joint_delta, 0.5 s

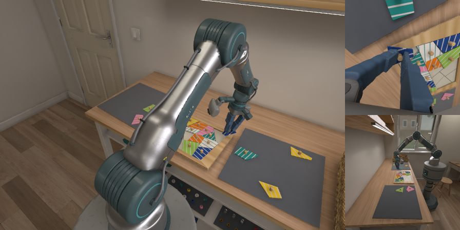R joints 17 50 87 7 50 -59, 604 -156 909, -9 13 -99, -58 80 15, 12. Torso joints 243. Base. Camera -176 -191 1580, 72 30 -62, 38 -92 -1

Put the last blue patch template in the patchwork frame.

R374441633495436420497 B500500500
